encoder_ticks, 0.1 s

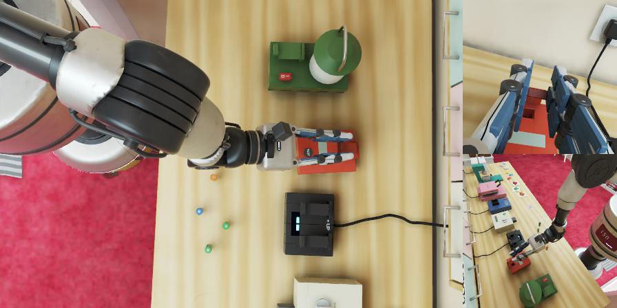R joints 23 77 102 154 76 0, 646 -135 120, 97 6 -23, 7 -100 0, 24. Torso joints 160. Camera 446 -234 968, -1 9 -100, 100 4 0
2304,2929,3204,3796,2913,2051,24,160

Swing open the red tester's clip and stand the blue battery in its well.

2291,2878,3214,3802,2820,2071,23,160
